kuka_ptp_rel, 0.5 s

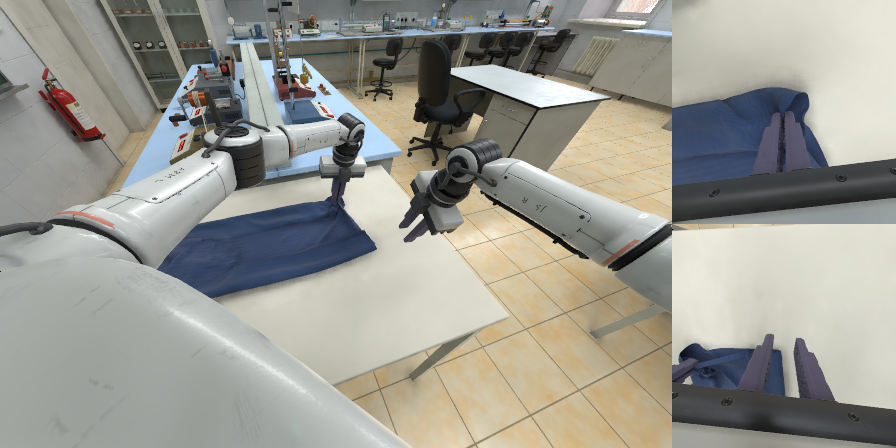R joints 84 0 -88 59 -97 71 105, 571 93 901, 17 25 -95, -69 -66 -30, 29. L joints 82 26 -92 39 -101 81 58, 638 355 846, 4 18 -98, 68 -72 -11, 5. Torso joints 365. Base. Head 32 46. Camera 138 43 1336, 59 37 -72, 53 -85 0

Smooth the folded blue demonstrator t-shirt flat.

R: PTP_REL {A1 0.00, A2 0.04, A3 0.00, A4 0.07, A5 -0.01, A6 -0.01, A7 0.03}
L: PTP_REL {A1 -0.83, A2 -1.99, A3 0.24, A4 -3.52, A5 0.41, A6 -1.12, A7 -3.93}
L: GRIP(25.5)
